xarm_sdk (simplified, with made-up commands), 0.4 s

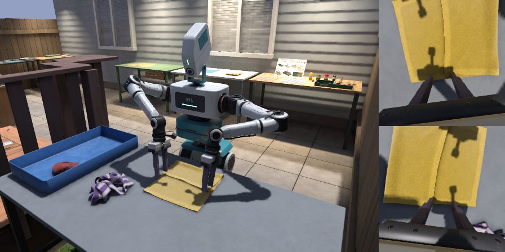R 458 31 43, 12 11 -99, 99 4 13, 58. L 443 296 43, 17 -3 -99, -98 -6 -17, 58. Base. Camera 1315 779 739, -77 -52 -37, -55 83 -1
right.set_servo_cartesian([458.4, 30.7, 43.0, 172.7, -6.2, 93.2])
right.set_gripper_position(388)
left.set_servo_cartesian([442.6, 295.8, 43.4, -170.5, -2.0, -86.9])
left.set_gripper_position(382)
base.move(0.0, 0.0, 0.0)

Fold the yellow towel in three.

right.set_servo_cartesian([461.5, 31.3, 46.1, 172.6, -6.3, 93.2])
left.set_servo_cartesian([446.6, 296.2, 46.8, -170.2, -2.0, -86.9])
base.move(0.0, -0.1, 0.0)
